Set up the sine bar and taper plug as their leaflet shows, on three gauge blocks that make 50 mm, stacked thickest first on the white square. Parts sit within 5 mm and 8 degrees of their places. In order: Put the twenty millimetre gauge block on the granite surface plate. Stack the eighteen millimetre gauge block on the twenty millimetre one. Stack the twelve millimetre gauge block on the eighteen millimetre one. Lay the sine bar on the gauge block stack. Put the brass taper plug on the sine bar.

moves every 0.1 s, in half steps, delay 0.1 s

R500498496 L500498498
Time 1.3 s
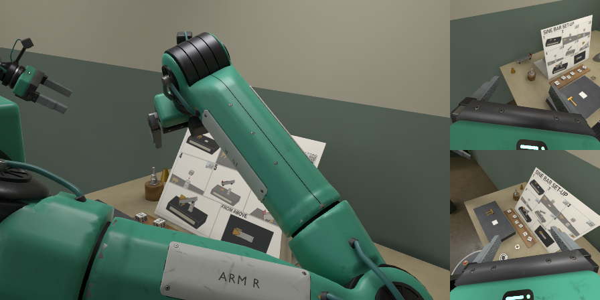C518 R484553435490563577592477530110e538578341 L394562539581552527521518404110e308611495

B499503497
B495510491
B489519482
R492498500 L492498498 B484529472
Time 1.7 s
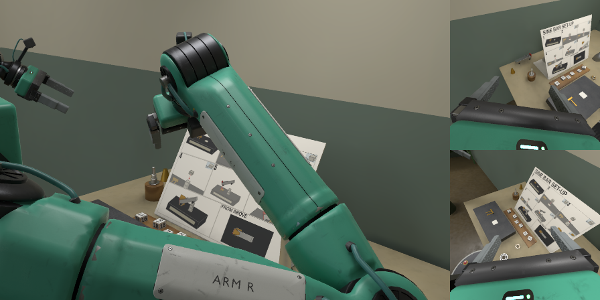C518 R481553433493563578593477527110e533578339 L395562541582552524517518403110e307611499

B480539463
B477547456
B474553451
B472557446
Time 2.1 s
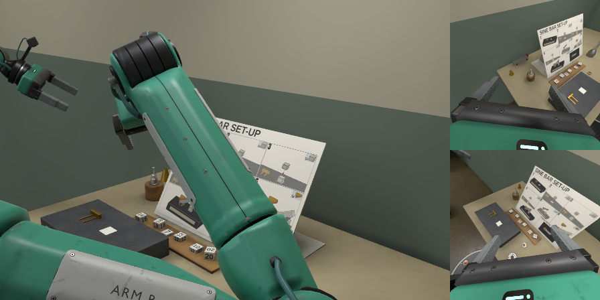C518 R467553430503563578596477515110e509578329 L395561548584552513504518402110e303611517

R498498500 B471560443
B471562441
B471562442
B471559444
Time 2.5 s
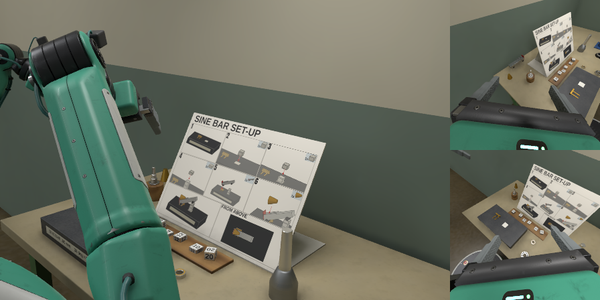C518 R449553428517563576597477498110e473578322 L399562556585552498487518402110e303611541

B473555448
B476549454
B479542460
B483533468
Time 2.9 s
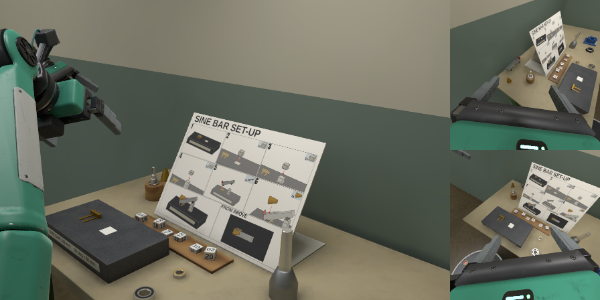C518 R436553429526563573596477485110e444579320 L402562562585552487475518405110e305611560

B487524477
B492514487
hold
hold
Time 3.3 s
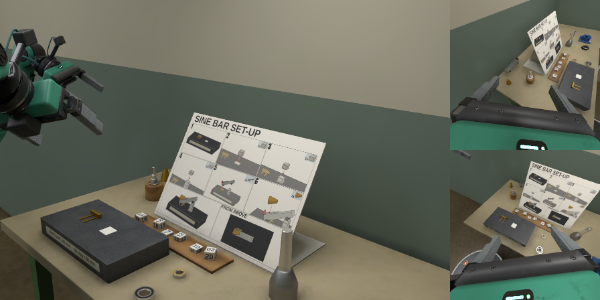C518 R432553429529563572596477482110e434579320 L403562564584552484472518406110e307610567

hold
hold
hold
L506504488500500500460
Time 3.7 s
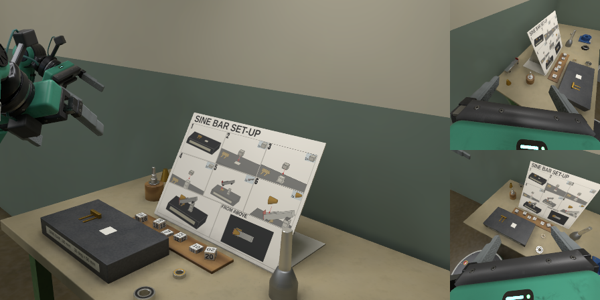C518 R432553429529563572596477482110e434578320 L403562563584552485472518406110e307611567

L519512475500500502460
R500500496 L533520459502500506460
L543530449502498508462
L554546439502498510500
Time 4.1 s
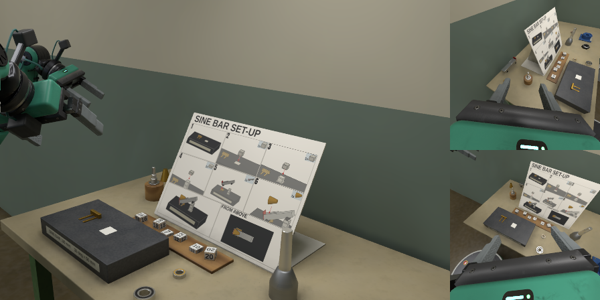C518 R432553429529563572596477482110e434578320 L411567555582556486472517406044e307608568

L560558436502498512500
L562568436502496516500
L560574438502496516500e535468523
L558578442501498518500e548478517
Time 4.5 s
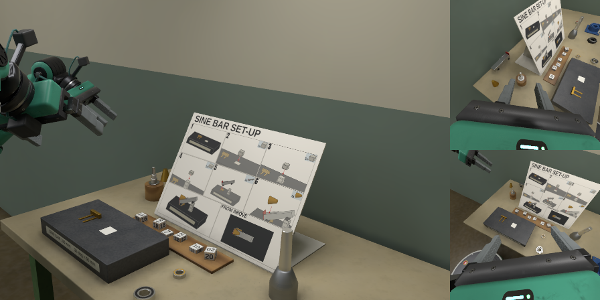C518 R432553429529563572596477482110e434578320 L425583542575565488472515405044e312602573

L558580444501498518500e564492508
L560574442501496518500e586510494
L562568436501496520500e605530479
L564556428501496520500e621538463
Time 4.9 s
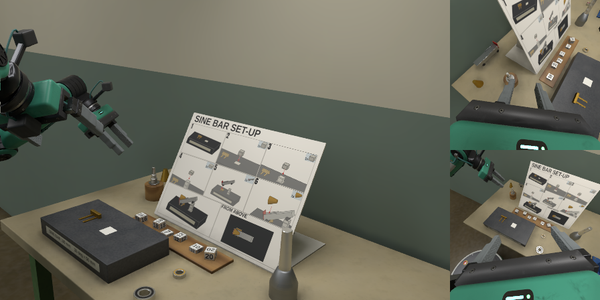C518 R432553429529563572596477482110e434578320 L436597531566574490472512405044e329603573

L566548420501496520500
L566538416501496520500
L564530414501496520500
L565522412501496520500
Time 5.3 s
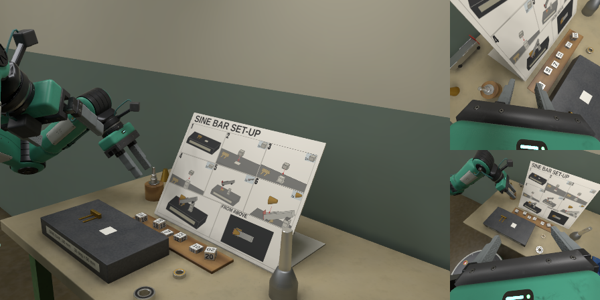C518 R432553428529563572596477482110e434578320 L453606512553584493474509404044e355610562

L565516412501498520500
L565514410501498520500e612478437
L563512410501496520500e603456449
L563510412499496520500e598452447
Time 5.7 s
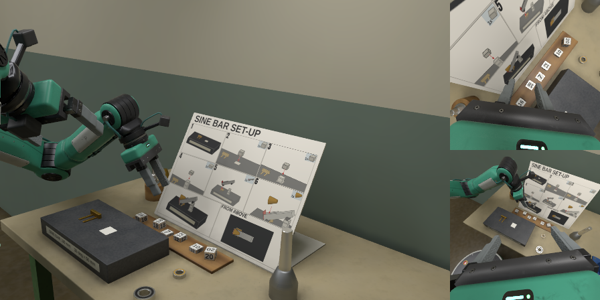C518 R432553428529563572596477482110e434578320 L465609496541591495475506403044e379605549

L565510412499496518500
L567512412500496516500
L567510412500498516500e578456424
L562508418498498514500e570450428
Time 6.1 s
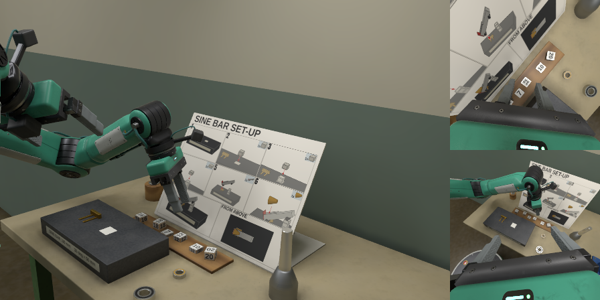C518 R432553428529563572596477482110e434578320 L480612477529596496476503403044e398597533

L558506428498498510500
L548512441498498508500
L539514455500498506500
L527518471500498504500
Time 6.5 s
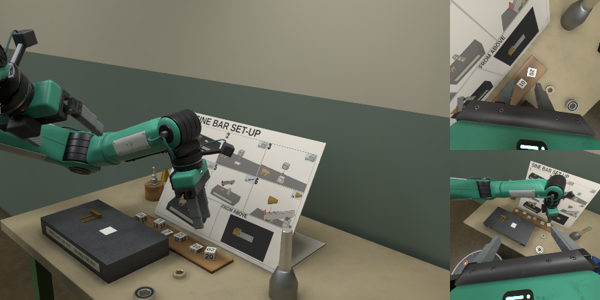C518 R432553428529563573596477482110e434578320 L491615464521598496478501403044e408591519

L514518484
L504510496498500500500
hold
hold
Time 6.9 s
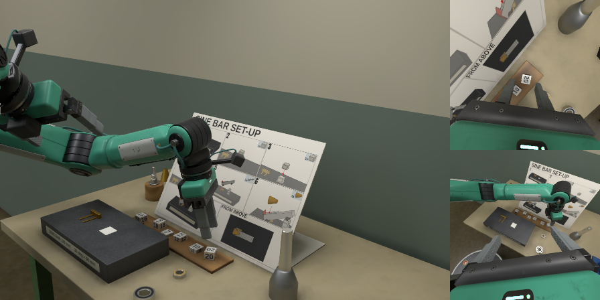C518 R432553428529562573596477482110e434578320 L493617462520598496478500402044e409591516

hold
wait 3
L496496502
hold
hold
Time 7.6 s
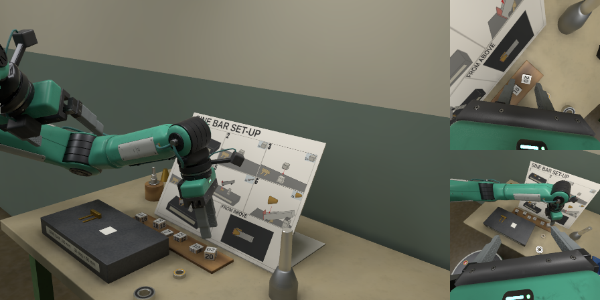C518 R432553428529562573596477482110e434578320 L493617462520598496478500402044e409591516

hold
L498510498
L498522496500502500500
L500538494
L500548496500502500500
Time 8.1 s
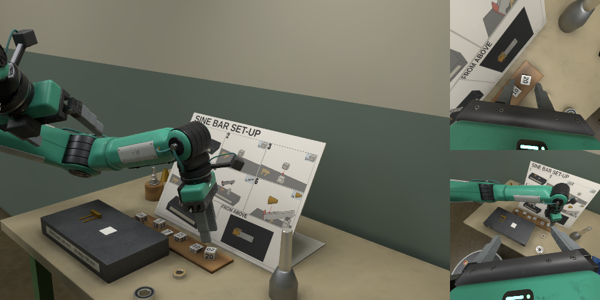C518 R432553428529563573596477482110e434578320 L493623461520598495477500403044e408592516

L500548496
L500536500
L500524500
L498514500
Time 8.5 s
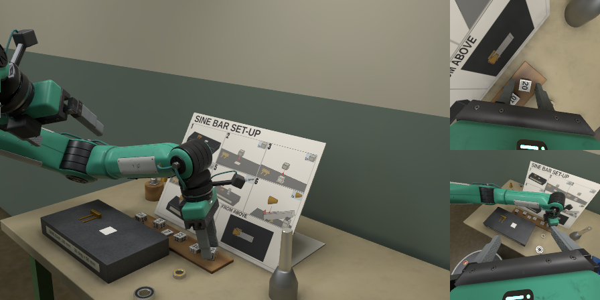C518 R432553428529563573596477482110e434578320 L494631460520598495477500403044e407596515

L498506500
hold
hold
hold
L498496502500500500471
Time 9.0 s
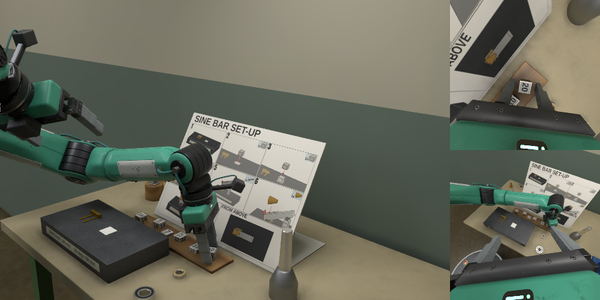C518 R432553428529562573596477482110e434578320 L494631460520598495477500403044e407596515

hold
hold
hold
L498498500
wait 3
L498486500
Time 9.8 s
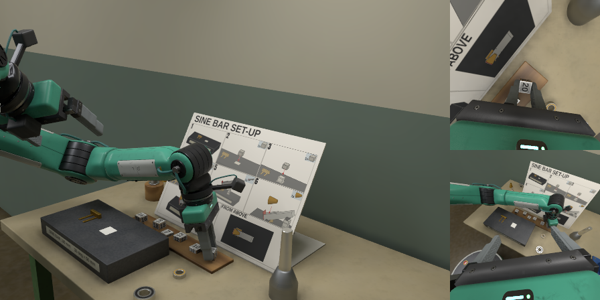C518 R432553428529563573596477482110e434578320 L494631460520598495477500403023e407596515

L498472500
L496452502500502500500e508486498
L488438504500506500500e508484502
L464432503500516500500
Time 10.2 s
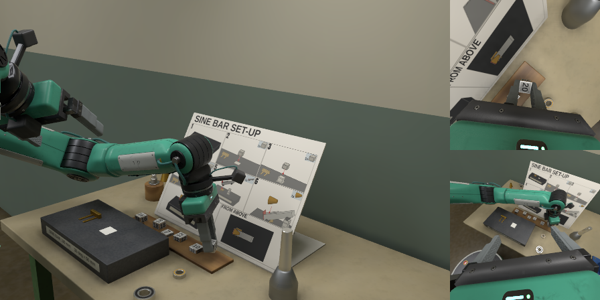C518 R432553428529563573596477482110e434578320 L493623460520598495475500403023e408593515

L440438506500526500500
L424454512500534500500
L420468514498536500500
L418480516500536502500e472496561
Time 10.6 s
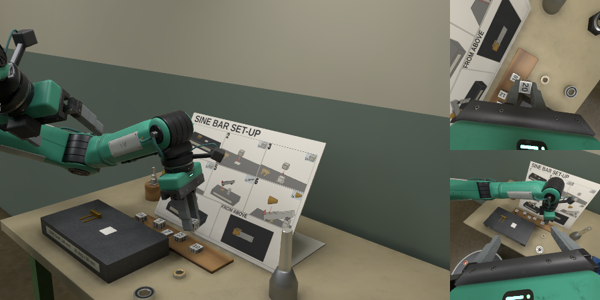C518 R432553428529562573596477482110e434578320 L477612462519598490451500413023e404593525

L414490516500536502500e470490565
L409498519500534502500e464486573
L403504523498530502500e458488575
L397506527500520502500e452498569
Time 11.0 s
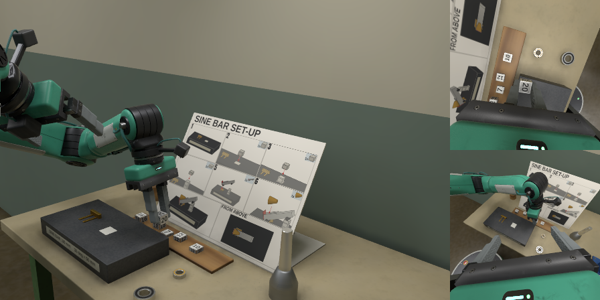C518 R432553428529562573596477482110e434578320 L461612466517598486434501425023e396591541

L395508527
L401508525
L415510524
L433514520
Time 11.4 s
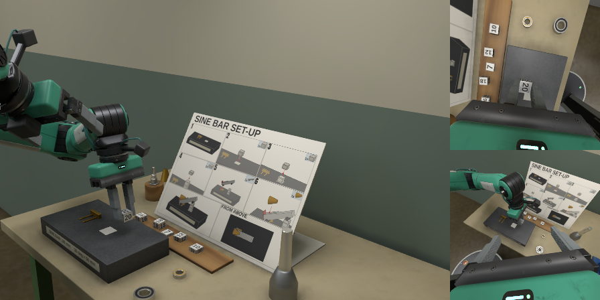C518 R432553428529562573596477482110e434578320 L439614471516598486432501427023e386593552

L450518517
L470518511
L486516504
hold
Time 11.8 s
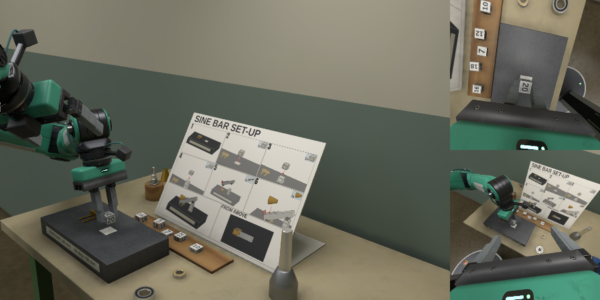C518 R432553428529563573596477482110e434578320 L434618473515598486432500427023e380595555

hold
L498498500
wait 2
L498502500500502500500
L498504498
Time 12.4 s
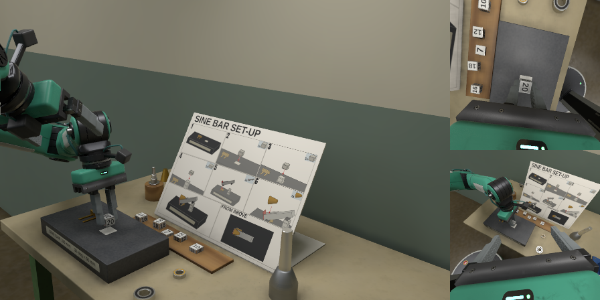C518 R432553428529563573596477482110e434578320 L434618473515598486431500427023e380595555

L498506498
L498506498
L498506500
L498506500
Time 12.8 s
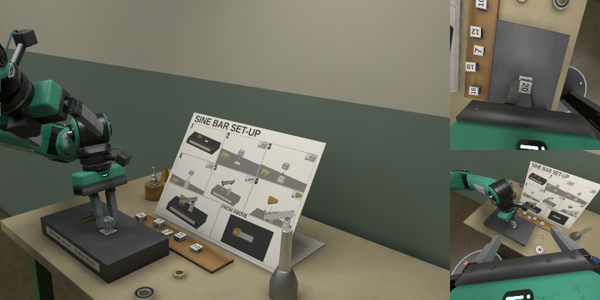C518 R432553428529563573596477482110e434578320 L434620473515598486431500428023e379596555

L498506500500502500500
L498506500
L498506500
L498504500
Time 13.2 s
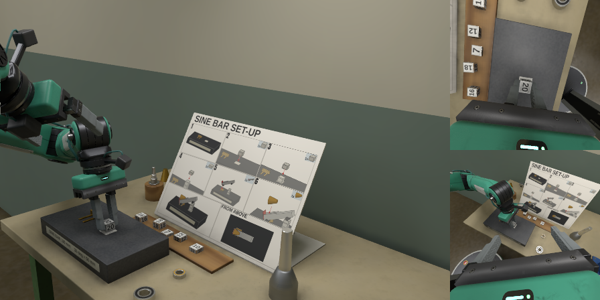C518 R432553428529563573596477482110e434578320 L434621473515598486430500428023e379597555

L498504498
hold
L498498500
hold
hold
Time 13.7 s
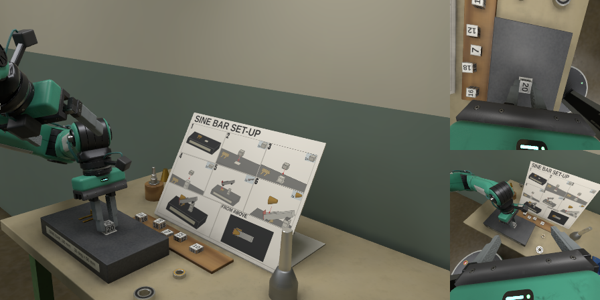C518 R432553428529563573596477482110e434578320 L434622473515598486430500428023e379597555

hold
hold
hold
L498498498500500500521
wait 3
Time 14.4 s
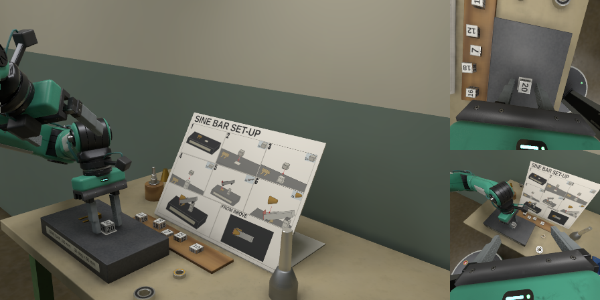C518 R432553428529563573596477482110e434578320 L434622473515598486430500428044e379597555

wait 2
L498486502
L498470502
L498452504
L502444510498498498500e512462512
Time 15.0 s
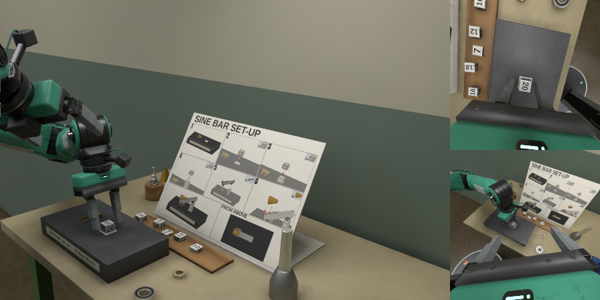C518 R432553428529563573596477482110e434578320 L434618473515598486430500428044e380595555

L523454529494494494500e495450532
L547472551490488490500
L560492564486486486500
L564506564486488486500
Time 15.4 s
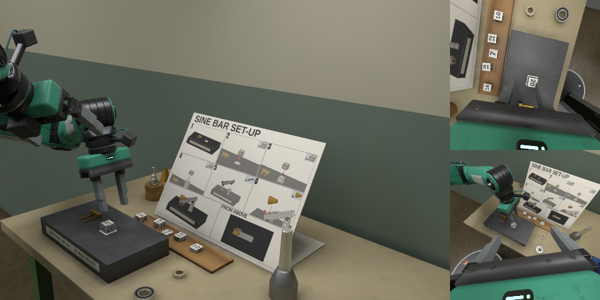C518 R432553428529563573596477482110e434578320 L443610482522596481436500423044e376588562

L562514562492492490500
L557516554
L547518541
L539518531
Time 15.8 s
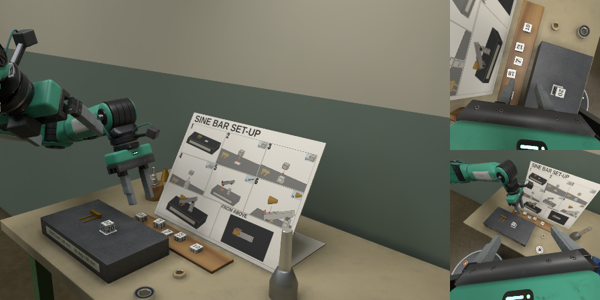C518 R432553428529563573596477482110e434578320 L454613493527594478438500421044e372588565

L525516519
L514514508
L506510502
hold
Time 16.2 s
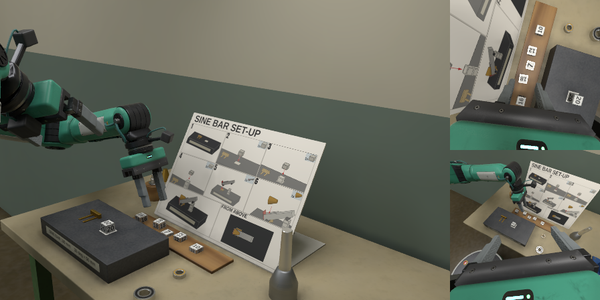C518 R432553428529563573596477482110e434578320 L459617497527594478438500421044e373589564

hold
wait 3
L498496498
hold
hold
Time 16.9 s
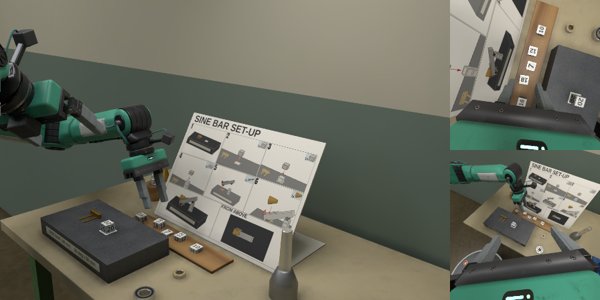C518 R432553428529563573596477482110e434578320 L459617496527594478438500421044e373589564

hold
L500508498
L502522498
L504538496502502500500
L504546496
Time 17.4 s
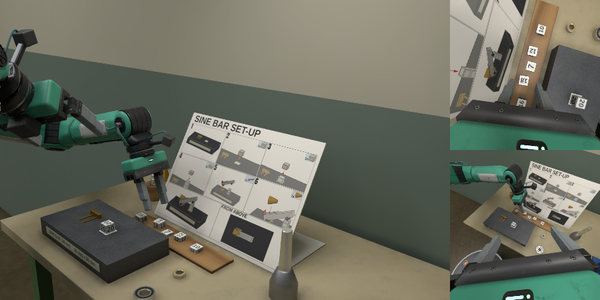C518 R432553428529563573596477482110e434578320 L460620496527594479438500421044e373591563

L504546496500502502500
L502536496
L500524496
L500514496
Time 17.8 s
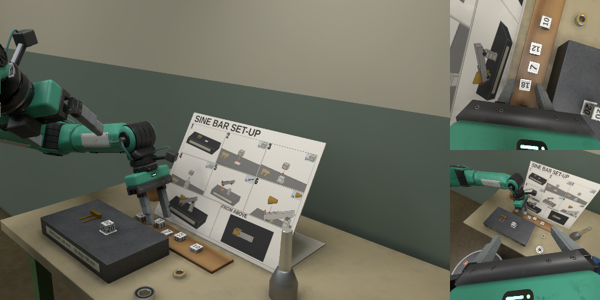C518 R432553428529563573596477482110e434578320 L461630495526594479437500422044e372594562

hold
L498500500
hold
hold
L498498500500500498471
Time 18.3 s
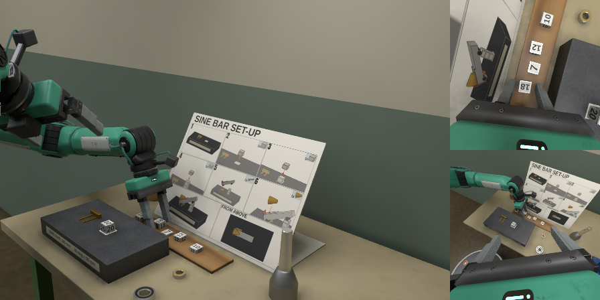C518 R432553428529563573596477482110e434578320 L461631495526594479437500422044e372594562

hold
hold
hold
hold
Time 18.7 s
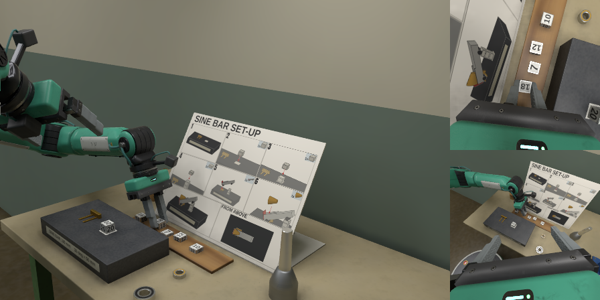C518 R432553428529563573596477482110e434578320 L461631495527594479437500422023e372595562

hold
L498484500500500500490
L498468498
L498448496
L492434490500504500500
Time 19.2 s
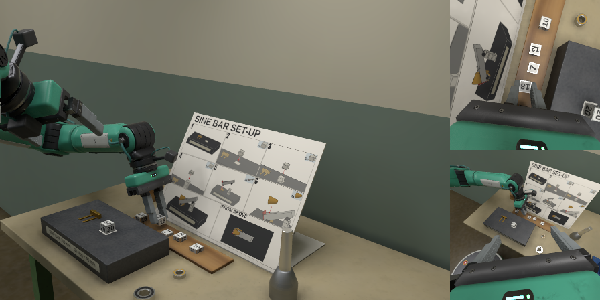C518 R432553428529563573596477482110e434578320 L461625495527594478437500422023e373592562

L473424471500510500500
L451424447500514500500
L434436434500510500500
L422452432500506502500
